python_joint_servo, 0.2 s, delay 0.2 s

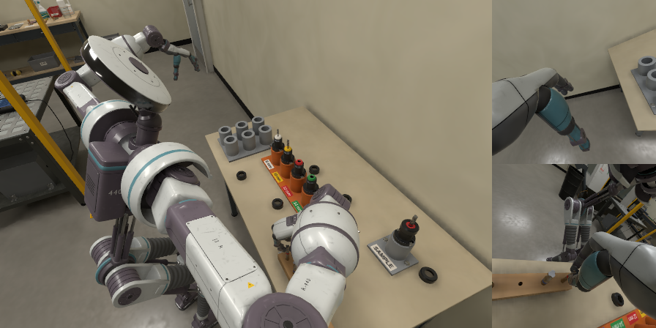R joints 77 107 -65 133 123 -80 -111, 299 -438 97, 0 -1 -100, -65 76 -1, 0, tips 21 44 153, 25 71 155, 9 54 84. L joints 95 96 -46 110 89 -70 16, 603 587 330, 0 0 -100, -100 0 0, 119, tips 22 14 152, 30 -130 154, 6 -130 154. Torso joints 386. Camera -47 -740 916, 44 59 -68, 74 -66 -10
right.servo_j([1.338, 1.868, -1.139, 2.315, 2.147, -1.391, -1.945])
right.gripper.move(0.000)
right.move_thumb(0.021, 0.044, 0.153)
right.move_index(0.025, 0.071, 0.155)
right.move_middle(0.009, 0.054, 0.084)
left.servo_j([1.654, 1.679, -0.811, 1.917, 1.548, -1.219, 0.285])
left.gripper.move(0.119)
left.move_thumb(0.022, 0.014, 0.152)
left.move_index(0.030, -0.130, 0.154)
left.move_middle(0.006, -0.130, 0.154)
torso.move(0.386)

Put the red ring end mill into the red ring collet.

right.servo_j([1.386, 1.839, -0.999, 2.302, 2.271, -1.405, -1.702])
right.move_thumb(0.023, 0.055, 0.150)
right.move_index(0.026, 0.061, 0.151)
right.move_middle(0.009, 0.055, 0.080)
left.servo_j([1.654, 1.677, -0.810, 1.915, 1.547, -1.221, 0.285])
